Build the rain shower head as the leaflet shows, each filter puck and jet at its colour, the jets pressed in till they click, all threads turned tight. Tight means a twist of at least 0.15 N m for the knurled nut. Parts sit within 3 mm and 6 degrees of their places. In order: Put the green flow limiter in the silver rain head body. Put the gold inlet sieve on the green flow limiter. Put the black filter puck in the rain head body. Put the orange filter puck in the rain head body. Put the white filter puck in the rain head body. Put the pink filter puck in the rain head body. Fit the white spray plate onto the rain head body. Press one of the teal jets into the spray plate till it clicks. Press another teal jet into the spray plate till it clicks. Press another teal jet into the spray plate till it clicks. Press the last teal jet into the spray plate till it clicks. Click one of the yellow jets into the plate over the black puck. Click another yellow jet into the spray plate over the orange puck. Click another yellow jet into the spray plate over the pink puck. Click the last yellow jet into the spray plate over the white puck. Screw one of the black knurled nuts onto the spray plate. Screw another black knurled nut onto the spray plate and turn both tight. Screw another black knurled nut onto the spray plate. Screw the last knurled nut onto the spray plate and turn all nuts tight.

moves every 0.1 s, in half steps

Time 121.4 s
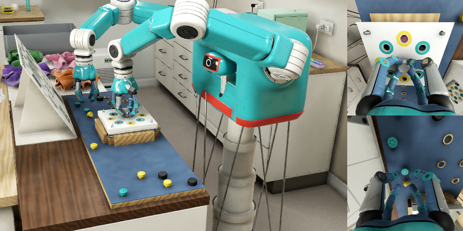C522 R426639631500600500588500453030t500478624i521500623m500522623r478500623e453572697 L465639593503600500458501409017t500514621i517500623m500483623r486500622e513551552

Lt501474481i457497459m502543458r537497466
L500496500t501476483i459498465m501541463r535498470
R502516502 Lt500488493i478498488m501522487r518498489
R502542502 Lt500501500i500500501m500500501r500500501
R502550502e497520494 L500494500t500502500i501500500m500499500r499500500
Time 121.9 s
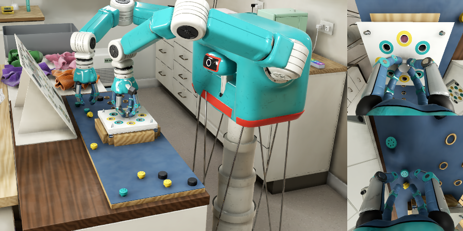C522 R426643631500600500588500453030t500478624i521500623m500522623r478500623e453574697 L465639593502600500458501409019t500515622i518500624m500482623r485500622e513551552

R500538502t500503500i498500500m500498500r502500500 Lt500502500i502500500m500498500r498500500
R500522502t500506500i495500500m500495500r505500500 L502496500500498502500t500503500i502500499m500497499r497500499
R502512502t500506500i494500500m500495500r505500500 L504496501499498504500t500505500i503500499m500496499r494500500
Rt500503499i496500499m500496499r504500499 L502490502499500504500t500505500i503500499r494500500
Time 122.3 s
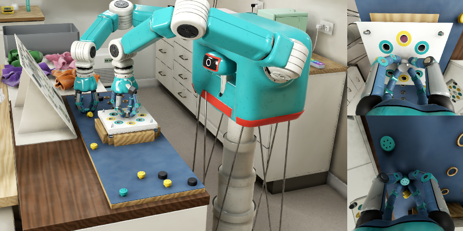C522 R426649632500600500588500453023t500482624i519500623m500519623r481500623e452576696 L465638593501600500459501409026t500518622i521500623m500479623r483500622e514550552

Rt500510495i486500493m500486493r514500493 L502482502t500504501r495500501
R502488500t500515492i480500489m500480489r520500489 L502472500i501500500r497500501
R502474500t500516491i479500487m500478487r522500487 L504466499i499500500m500501500r500500501
R519462491500504500500t500518489i476500484m500475484r525500484 L505468479t500497499i494500498m500506498r505500498
